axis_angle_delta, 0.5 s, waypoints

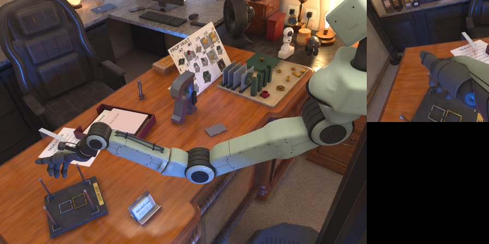R 917 212 193, 29 62 -72, 79 -58 -18, 0, tips 79 115 95, 30 97 126, 7 101 133, -17 94 127. Base. Camera 267 708 983, 24 -72 -65, -97 -25 -8

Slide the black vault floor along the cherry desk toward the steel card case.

position: 2.5 -1.6 -1.3; rotation: -0.80 -0.20 0.56 17.5; index: 0.0 0.0 0.0; middle: 0.0 0.0 0.0; ring: 0.0 0.0 0.0
base: 0.0 0.0 0.0
